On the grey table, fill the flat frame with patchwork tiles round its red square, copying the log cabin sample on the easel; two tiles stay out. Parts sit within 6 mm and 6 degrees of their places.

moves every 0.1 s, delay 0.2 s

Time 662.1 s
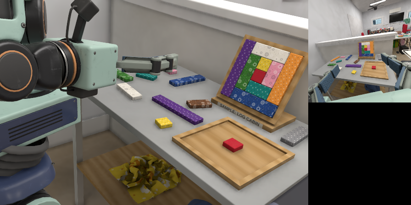C526 R497544395556515582583491445138e446455373

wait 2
R500502501499499500500
R500504503498498500500
R500507505497497501500
R500510506496495501500
R500514508494494501500
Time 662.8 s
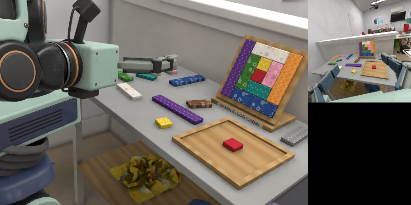C526 R497546395554516582584490447138e446455373

R499517509493492502500
R498519510492491502500e512500503
R498521510490490501500
R498524511489488501500
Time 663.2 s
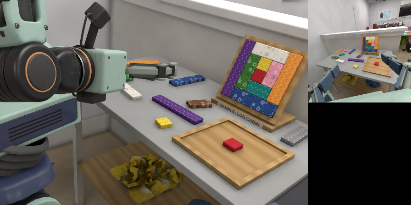C526 R497552399545525586589487457138e449455373

R496526511488487501500
R496528510487485500500e516501506
R495530509485483499500e519501508
R495532507484482498500e519500509
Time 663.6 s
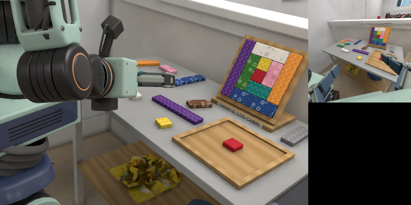C526 R495563404529539587595482476138e454456374

R496532505484481497500e518501509
R496533503483478496500e519501511
R498533501482477495500e519501514
R501533499482476494500e519501516
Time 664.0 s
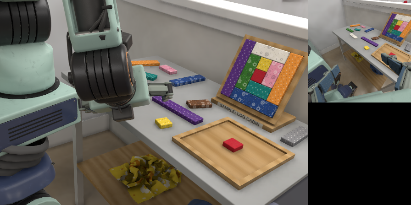C526 R493577406507557582597476509138e463457377

R503532496482474492500e519501517
R504530494482471491500e519501519
R504528494483469490500e519501522
R504526494485466490500e519502523
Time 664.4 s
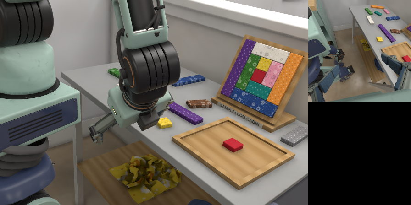C526 R494591405486577563582473551138e471458383

R504523492486463491500e519502525
R506520491487462491500e517502527
R511518492489461491500e515503529
R516516494490458491500e514503531
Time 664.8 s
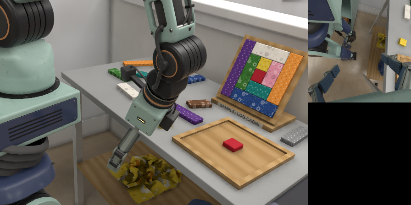C526 R496602402473590534539478589138e480459393

R523514497490457490500e512503533
R528512502491456490500e510502535
R532509508492456490500e508503536
R536507515493455490500e505503537
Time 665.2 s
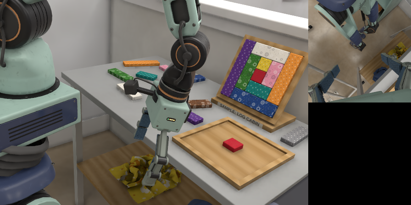C526 R504609400475597503475490596138e486461405

R538506523494453490500e502503539
R538505532495453491500e499504539
R536503540496453491500e496503539
R533502548497453491500e493503539
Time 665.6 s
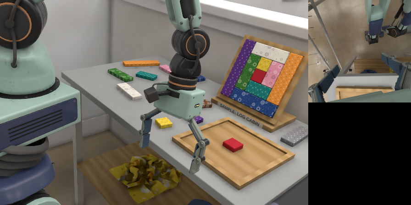C526 R520612408495598483419505558138e488462421

R528501556498453492500e491503539
R522500562498454493500
R518499565498451493500
R515498567497444493500
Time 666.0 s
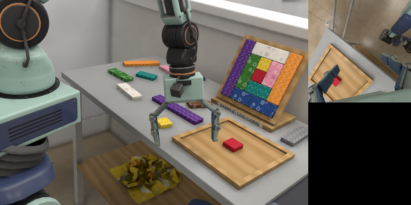C526 R533612430518597485402517491138e485464437

R513497562494438493500
R510497554492435493500
R505497544490437493500
R500497537490441494500
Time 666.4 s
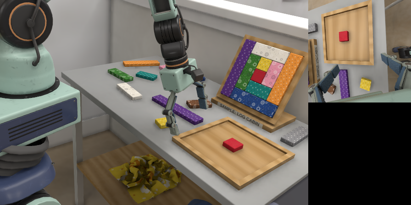C526 R538612458534594502447521418138e479466451

R494498534490443495500
R490499530490444495500e491504514
R487500526491446496500e491506514
R487500521492450497500e494506512
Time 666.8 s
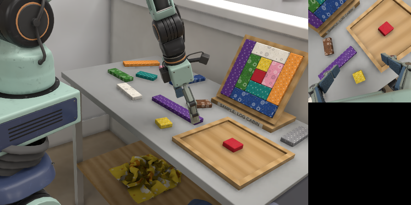C526 R537611474532593519534507406138e474468459

R487501516494453498500e498506510
R489501511496458499500e501507509
R490500506497462500500e503507507
R491500502498466501500e505507505
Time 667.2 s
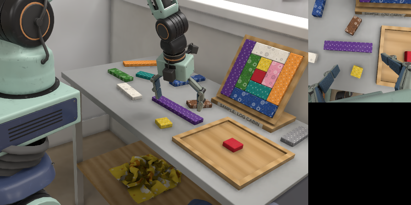C526 R531611483518594527589496454138e471470465

R492500499499470501500e506507504
R492499497500473501500e505507504
R493498496500476501500e505506503
R493499495500479502500e505506503
